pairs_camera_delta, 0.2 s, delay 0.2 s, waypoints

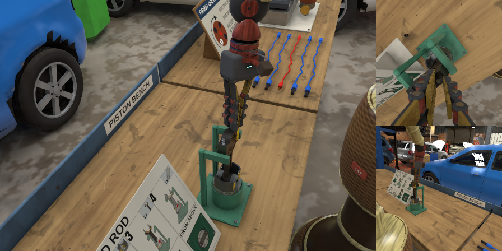R 118 -13 812, -3 86 51, 87 -23 44, 13. Base. Camera 814, -5 -76 -65

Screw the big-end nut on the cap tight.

position x=+0 y=+1 z=+0 rotation rx=+0.0 ry=-0.1 rz=+0.1 grip=+13 | base forward=+0 left=+0 turn_left=+0.0
